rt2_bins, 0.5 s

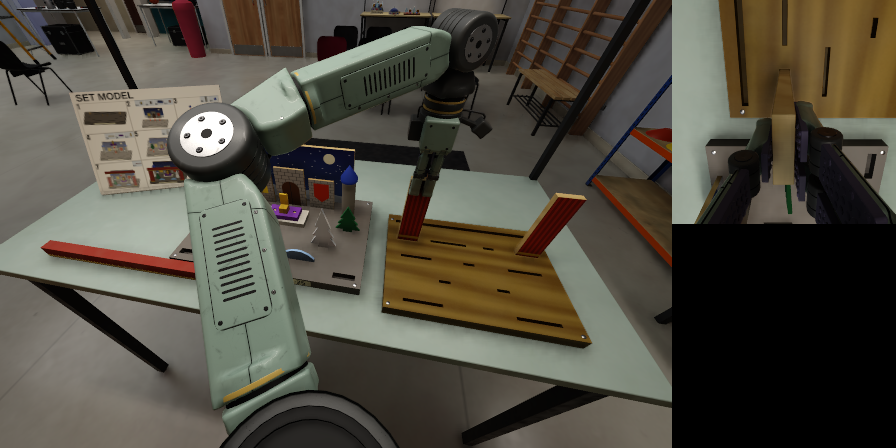R 626 -294 158, 0 0 -100, -91 42 0, 13. Base. Camera 237 -19 467, 71 -17 -69, -23 -97 0

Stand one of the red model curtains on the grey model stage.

0 104 181 159 128 128 128 255 128 128 128
